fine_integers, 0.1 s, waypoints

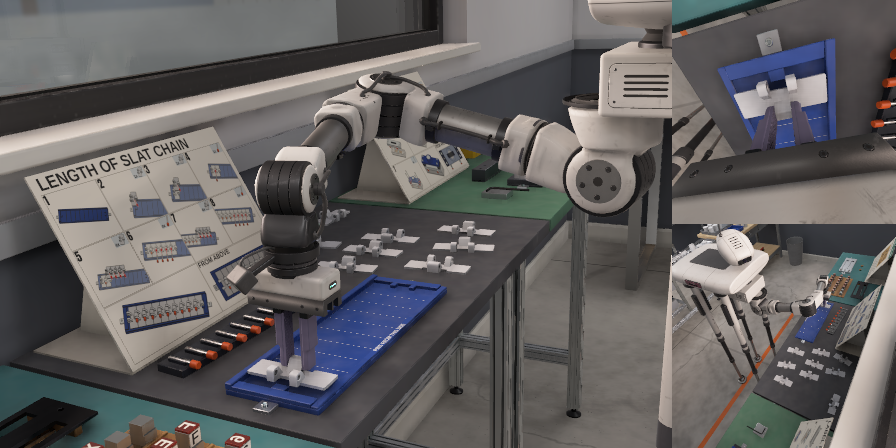R 550 361 36, 1 0 -100, 100 1 1, 20. Base. Camera 39 1139 477, 48 -83 -28, -87 -48 -5
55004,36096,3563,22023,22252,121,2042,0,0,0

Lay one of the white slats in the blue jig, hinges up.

55368,36510,2980,22192,22211,95,916,11,-7,-2
